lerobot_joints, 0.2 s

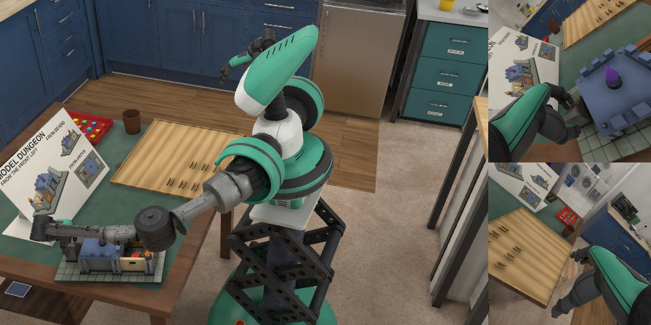R joints 15 55 43 139 81 -114 18, 336 -341 316, 1 0 -100, 98 20 1, 96, tips 15 -12 123, 21 106 124, 4 106 125, -13 107 122, -28 104 102. L joints 78 63 -77 54 124 -73 -84, 549 455 75, 1 -1 -100, -43 90 -1, 43, tips 15 -19 124, 24 -78 125, 7 -75 125, -10 -41 62, -21 -40 56. Torso joints 220. Base. Camera -325 1192 1255, 29 -72 -62, -92 -40 4
{"right_j1.pos": 15.2, "right_j2.pos": 54.8, "right_j3.pos": 43.2, "right_j4.pos": 139.4, "right_j5.pos": 81.4, "right_j6.pos": -113.6, "right_j7.pos": 17.9, "right_grip.pos": 100, "right_thumb_x.pos": 15.0, "right_thumb_y.pos": -12.1, "right_thumb_z.pos": 123.0, "right_index_x.pos": 21.1, "right_index_y.pos": 105.7, "right_index_z.pos": 124.2, "right_middle_x.pos": 4.0, "right_middle_y.pos": 106.3, "right_middle_z.pos": 125.3, "right_ring_x.pos": -12.5, "right_ring_y.pos": 106.7, "right_ring_z.pos": 121.6, "right_little_x.pos": -28.1, "right_little_y.pos": 104.4, "right_little_z.pos": 102.2, "left_j1.pos": 78.1, "left_j2.pos": 63.4, "left_j3.pos": -76.9, "left_j4.pos": 53.6, "left_j5.pos": 124.1, "left_j6.pos": -72.7, "left_j7.pos": -84.3, "left_grip.pos": 44, "left_thumb_x.pos": 15.3, "left_thumb_y.pos": -18.9, "left_thumb_z.pos": 124.2, "left_index_x.pos": 23.6, "left_index_y.pos": -78.2, "left_index_z.pos": 125.2, "left_middle_x.pos": 6.6, "left_middle_y.pos": -74.8, "left_middle_z.pos": 124.6, "left_ring_x.pos": -9.7, "left_ring_y.pos": -41.0, "left_ring_z.pos": 61.7, "left_little_x.pos": -21.5, "left_little_y.pos": -39.8, "left_little_z.pos": 55.7, "t1.pos": 219.7, "forward.pos": 0.0, "left.pos": 0.0, "turn_left.pos": 0.0}

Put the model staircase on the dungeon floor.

{"right_j1.pos": 15.2, "right_j2.pos": 54.8, "right_j3.pos": 43.2, "right_j4.pos": 139.4, "right_j5.pos": 81.4, "right_j6.pos": -113.6, "right_j7.pos": 17.9, "right_grip.pos": 100, "right_thumb_x.pos": 14.9, "right_thumb_y.pos": -12.0, "right_thumb_z.pos": 123.1, "right_index_x.pos": 21.1, "right_index_y.pos": 105.6, "right_index_z.pos": 124.3, "right_middle_x.pos": 3.9, "right_middle_y.pos": 106.3, "right_middle_z.pos": 125.3, "right_ring_x.pos": -12.6, "right_ring_y.pos": 106.7, "right_ring_z.pos": 121.6, "right_little_x.pos": -28.2, "right_little_y.pos": 104.3, "right_little_z.pos": 102.2, "left_j1.pos": 78.2, "left_j2.pos": 63.4, "left_j3.pos": -76.9, "left_j4.pos": 53.6, "left_j5.pos": 124.1, "left_j6.pos": -72.7, "left_j7.pos": -84.3, "left_grip.pos": 44, "left_thumb_x.pos": 15.4, "left_thumb_y.pos": -18.3, "left_thumb_z.pos": 124.2, "left_index_x.pos": 23.9, "left_index_y.pos": -76.2, "left_index_z.pos": 125.2, "left_middle_x.pos": 6.6, "left_middle_y.pos": -75.4, "left_middle_z.pos": 125.6, "left_ring_x.pos": -9.7, "left_ring_y.pos": -40.7, "left_ring_z.pos": 64.7, "left_little_x.pos": -21.3, "left_little_y.pos": -39.5, "left_little_z.pos": 58.6, "t1.pos": 219.7, "forward.pos": 0.0, "left.pos": 0.2, "turn_left.pos": 0.0}
